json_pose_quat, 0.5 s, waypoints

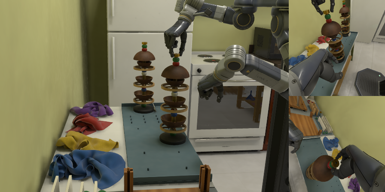R 469 54 402, 0 -1 -100, 82 57 -1, 19, tips 15 23 124, 15 71 125, 7 43 71, -10 40 62, -22 40 56. L 354 216 254, -29 -30 -91, -72 70 0, 19, tips 15 -23 125, 16 -71 125, 6 -43 74, -10 -40 66, -22 -39 60. Base. Camera 747 1347 601, -11 -95 -28, -99 11 1
{"right": {"position": [0.469, 0.054, 0.402], "rotation": [0.002, 0.465, 0.885, -0.005], "gripper": 0.019, "thumb": [0.015, 0.023, 0.124], "index": [0.015, 0.071, 0.125], "middle": [0.007, 0.043, 0.071], "ring": [-0.010, 0.040, 0.062], "little": [-0.022, 0.040, 0.056]}, "left": {"position": [0.354, 0.216, 0.254], "rotation": [0.200, 0.379, -0.900, 0.085], "gripper": 0.019, "thumb": [0.015, -0.023, 0.125], "index": [0.016, -0.071, 0.125], "middle": [0.006, -0.043, 0.074], "ring": [-0.010, -0.040, 0.066], "little": [-0.022, -0.039, 0.060]}, "base": [0.000, 0.000, 0.000]}

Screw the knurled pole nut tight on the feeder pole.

{"right": {"position": [0.471, 0.054, 0.403], "rotation": [0.000, 0.031, 1.000, -0.003], "gripper": 0.020, "index": [0.015, 0.072, 0.125], "middle": [0.006, 0.043, 0.074], "ring": [-0.010, 0.040, 0.065], "little": [-0.022, 0.040, 0.059]}, "left": {"position": [0.354, 0.217, 0.253], "index": [0.015, -0.071, 0.125], "little": [-0.021, -0.039, 0.060]}}
